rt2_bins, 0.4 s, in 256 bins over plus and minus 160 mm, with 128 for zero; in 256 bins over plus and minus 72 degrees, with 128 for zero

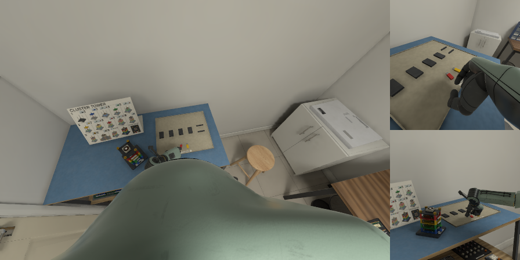R 491 70 50, 44 9 -89, 19 -98 0, 7, tips 22 37 129, 24 75 130, 8 52 89, -13 48 80. Base. Camera 98 -14 941, 52 -11 -85, -20 -98 0

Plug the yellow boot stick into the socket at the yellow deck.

0 146 60 116 127 129 113 239 128 128 128 128 128 128 128 128 128 128 128 128 128 128 128
